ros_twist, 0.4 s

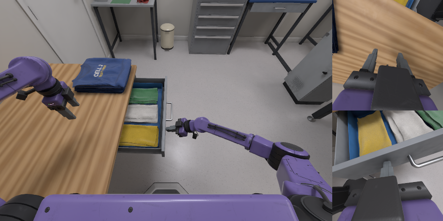R 477 -15 752, 16 79 -59, 98 -21 0, 0. L 440 393 1011, 0 0 -100, -99 -15 0, 56. Base. Head 0 56. Camera 121 -1 1481, 56 0 -83, 0 -100 0

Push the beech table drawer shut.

right_twist: {linear: {x: 0.001, y: 0.112, z: 0.000}, angular: {x: 0.00, y: 0.00, z: 0.00}}
right_gripper: {position: 0.000}
left_twist: {linear: {x: 0.000, y: 0.000, z: 0.000}, angular: {x: 0.00, y: 0.00, z: 0.00}}
left_gripper: {position: 0.056}
cmd_vel: {linear: {x: 0.000, y: 0.000}, angular: {z: 0.000}}
head: {pan: 0.00, tilt: 0.00}
